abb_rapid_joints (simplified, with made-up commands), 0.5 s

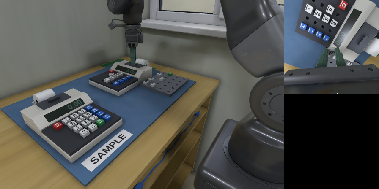R joints 8 43 74 0 63 -44, 603 -144 128, 0 0 -100, 58 -81 0, 19. Torso joints 414. Base. Camera 113 409 377, 54 -68 -50, -78 -62 1
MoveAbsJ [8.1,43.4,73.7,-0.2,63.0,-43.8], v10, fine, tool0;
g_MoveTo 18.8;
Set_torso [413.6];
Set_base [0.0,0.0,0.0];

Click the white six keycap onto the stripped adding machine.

MoveAbsJ [2.4,48.1,70.7,0.1,61.1,-6.3], v150, fine, tool0;
g_MoveTo 0.0;
Set_base [-0.2,0.0,0.0];
